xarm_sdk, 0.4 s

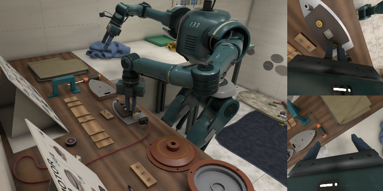R 449 -313 181, 48 -4 -87, -9 -100 0, 100. L 445 168 38, -1 1 -100, -87 50 1, 14. Base. Camera 706 964 558, -32 -82 -48, -94 35 4
right.set_servo_cartesian([449.4, -312.7, 181.1, -179.8, -29.1, -5.5])
right.set_gripper_position(775)
left.set_servo_cartesian([445.4, 167.9, 38.5, 179.2, -0.1, -119.9])
left.set_gripper_position(109)
base.move(0.0, 0.0, 0.0)

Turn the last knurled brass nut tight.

left.set_servo_cartesian([445.5, 168.3, 38.3, 179.4, 0.4, -76.8])
left.set_gripper_position(224)
base.move(0.0, 0.1, 0.0)
